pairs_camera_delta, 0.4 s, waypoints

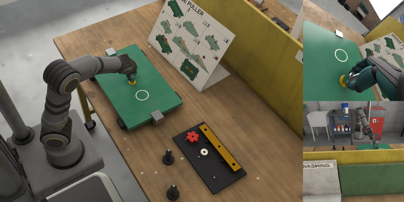R -89 -108 1465, 1 62 79, 27 -76 59, 18, tips 11 24 104, 18 53 105, 3 54 105. Base. Camera 1176, 0 -61 -79

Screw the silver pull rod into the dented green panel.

position x=-1 y=-1 z=+1 rotation rx=+0.3 ry=+19.3 rz=+25.1 grip=-15 thumb thumb_x=+3 thumb_y=+15 thumb_z=-5 index index_x=-1 index_y=-10 index_z=-3 middle middle_x=+0 middle_y=-6 middle_z=-2 | base forward=+0 left=+0 turn_left=-0.1
